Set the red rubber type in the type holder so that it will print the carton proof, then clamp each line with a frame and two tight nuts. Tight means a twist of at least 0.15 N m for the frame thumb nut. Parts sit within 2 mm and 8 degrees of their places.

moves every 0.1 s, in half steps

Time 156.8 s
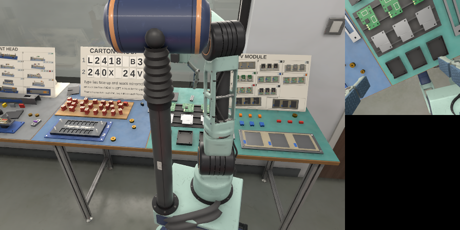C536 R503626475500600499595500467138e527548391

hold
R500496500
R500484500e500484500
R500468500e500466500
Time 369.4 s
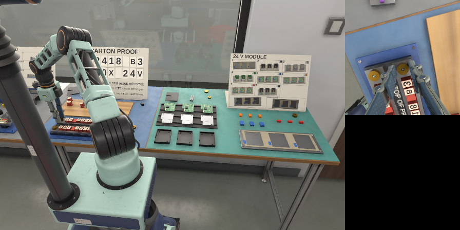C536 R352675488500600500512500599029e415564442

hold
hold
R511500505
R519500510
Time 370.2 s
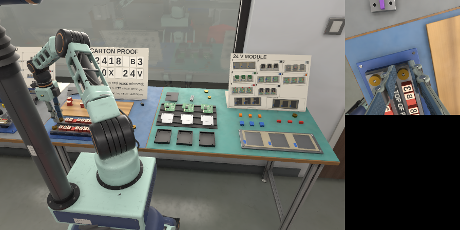C536 R349675489500600500512500599029e413566442

R520500482
R541500491
R536500500
R513500514
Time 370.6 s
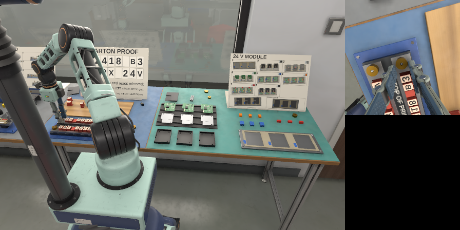C536 R355675488500600500512500599029e417562442

R478500518
R456500511
R464500498
R487500486
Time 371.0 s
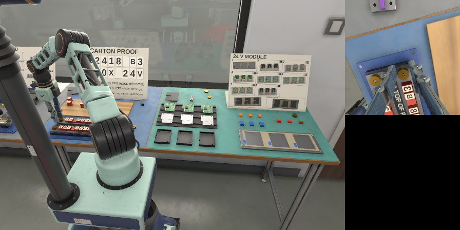C536 R349675489500600500512500599029e413566442

R520500482
R541500491
R536500500
R513500514
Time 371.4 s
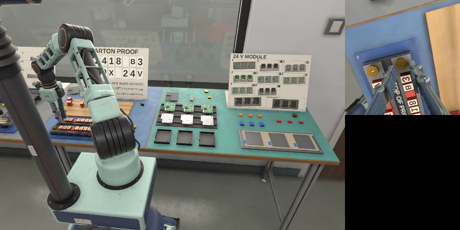C536 R355675488500600500512500599029e417562442

R480500518
R458500511
R464500498
R487500486
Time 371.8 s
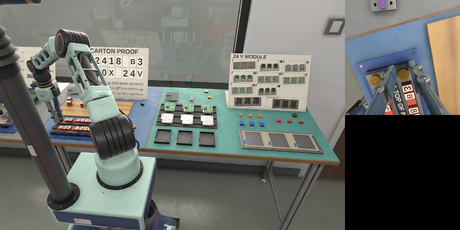C536 R349675488500600499512501599029e413566442

R520500484
R541498491
R536500502
R512498516
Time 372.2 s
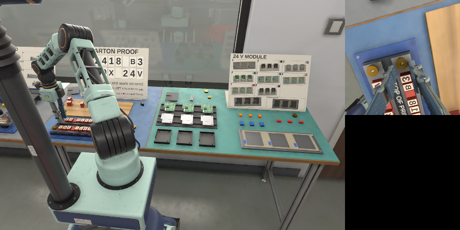C536 R355675488500600500512500599029e417562441

R480500518
R456500511
R464500500
R486500486
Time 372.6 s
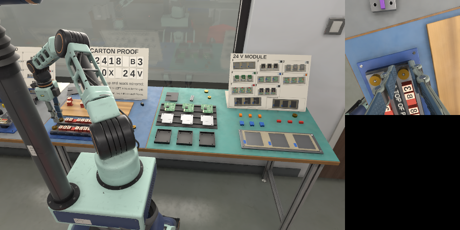C536 R349675489501600499512501599029e413566442

R520500484
R541498491
R536498502
R513498514
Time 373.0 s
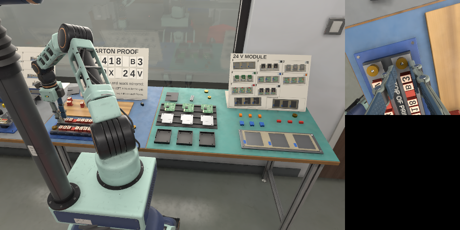C536 R355675488500600501512500599029e417562441

R480502518
R459502509
R464500498
R487500486
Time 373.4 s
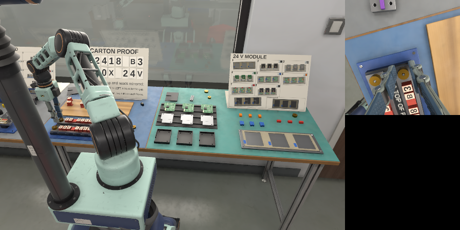C536 R349675489500600500512500599029e413566442

R520500482
R541498491
R536500502
R514500514
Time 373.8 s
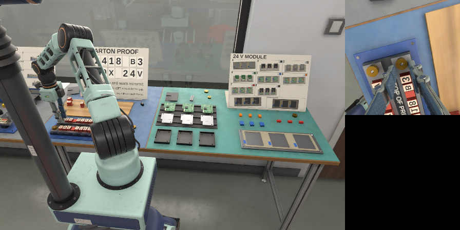C536 R355675488499600501512499599029e417562441

R480500516
R456500511
R462500500
R483500488
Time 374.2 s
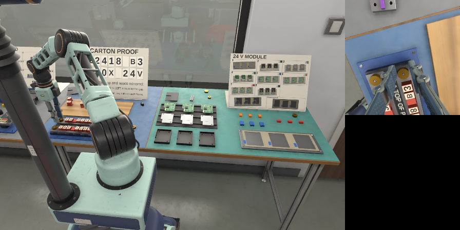C536 R349675489500600500512500599029e413566442

R520500484
R539500491500494500500
R527502495498458498500e527496513
R496502502498420498500e513522524
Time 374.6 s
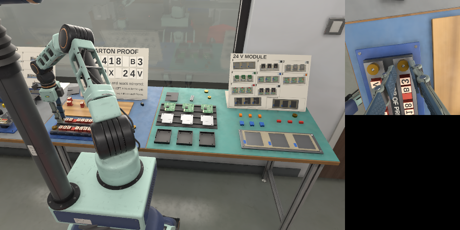C536 R354675488500600501499499600029e417563442

R484504500498402498500
R488504497500406498500
R496500500500440500500
R500500500
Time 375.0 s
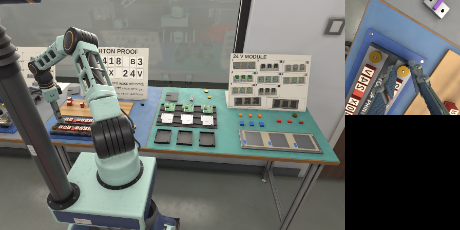C536 R351675487500600500440500580029e419567446

hold
hold
R500500502500520500486
R498500502500540500500
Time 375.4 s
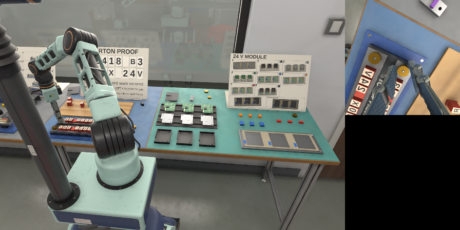C536 R351676488500600500448500585025e418567446

R498500502500548500500
R500500502500548500500
R500500502500548500500
R500500502500546500500
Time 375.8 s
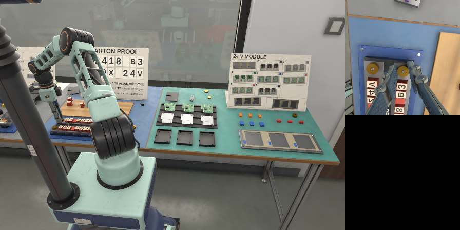C536 R351676488500600500482500598024e416566444

R500500502500534500500
R498498500500520500500
R500498500500514500500
R500498500502514500500
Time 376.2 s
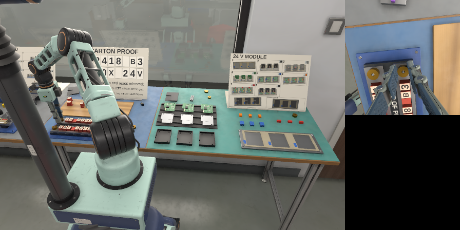C536 R351676488500600500498500600023e415565443

R500498502502516500500
R500498502500520500500
R500500500500496500490
hold
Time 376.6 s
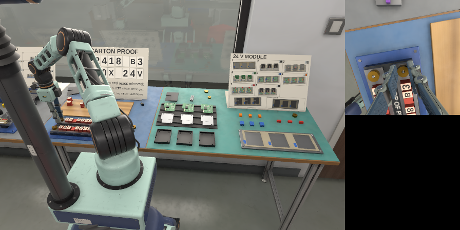C536 R351676488500600500501500600022e414565442

hold
hold
hold
R500500500500516500500
R502500500500532500500
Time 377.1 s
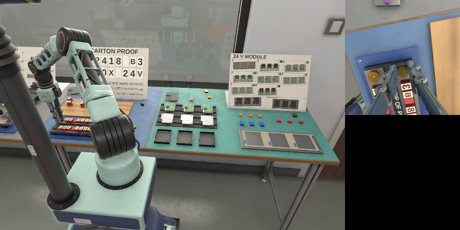C536 R351676488500600500508500600022e414565442

R502500500500540500500
R502500500500538500500
R502500500500524500500
hold
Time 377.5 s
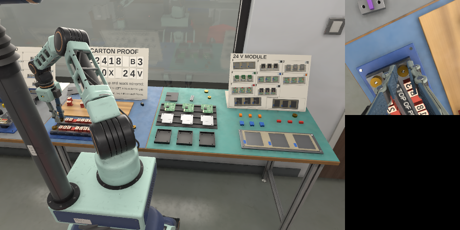C536 R351676489500600500528500596023e413564441

R500500500
hold
R500500500500504500510
R500500500500504500508
hold
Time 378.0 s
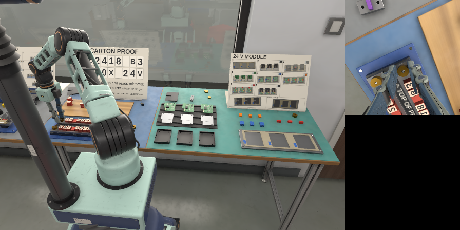C536 R351676489500600500529500596030e413564441

hold
R500496500
R500478500
R500454500
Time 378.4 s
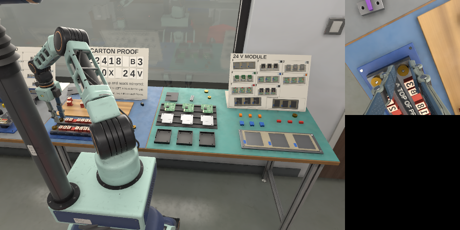C536 R351674489500600500530500595031e413563441

R500420500
R500402500
R500414500
R500440500
